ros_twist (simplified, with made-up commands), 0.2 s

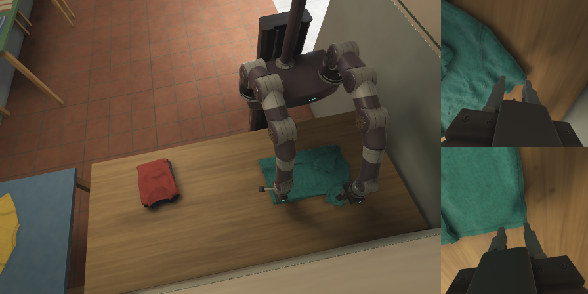R 483 -158 864, -1 0 -100, 100 -2 -1, 36. L 564 161 877, 0 0 -100, 100 -1 0, 36. Base. Camera 737 -412 2073, -44 2 -90, 20 98 -7

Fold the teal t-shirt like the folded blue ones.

right_twist: {linear: {x: -0.002, y: 0.000, z: 0.001}, angular: {x: 0.00, y: 0.00, z: 0.00}}
right_gripper: {position: 0.036}
left_twist: {linear: {x: -0.002, y: 0.000, z: 0.001}, angular: {x: 0.00, y: 0.00, z: 0.00}}
left_gripper: {position: 0.036}
cmd_vel: {linear: {x: 0.000, y: 0.000}, angular: {z: 0.00}}
